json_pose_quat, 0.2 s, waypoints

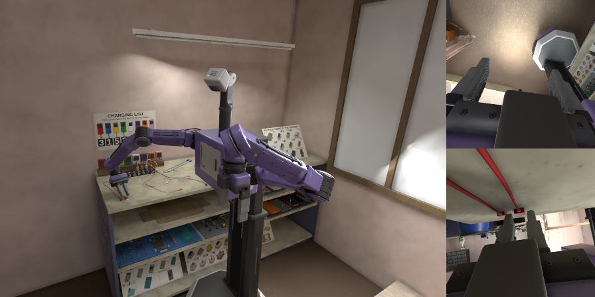R 446 -415 25, -15 75 -64, -98 -19 0, 22. L 308 463 349, 0 0 -100, 0 -100 0, 94. Base. Camera 704 1031 753, -51 -81 -30, -85 52 4
{"right": {"position": [0.446, -0.415, 0.025], "rotation": [0.268, -0.699, 0.577, 0.327], "gripper": 0.022}, "left": {"position": [0.308, 0.463, 0.349], "rotation": [0.000, 1.000, 0.000, 0.000], "gripper": 0.094}, "base": [0.000, 0.000, 0.000]}

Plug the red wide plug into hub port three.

{"right": {"position": [0.446, -0.414, 0.016], "rotation": [0.267, -0.699, 0.578, 0.325]}, "base": [0.000, 0.000, 0.001]}
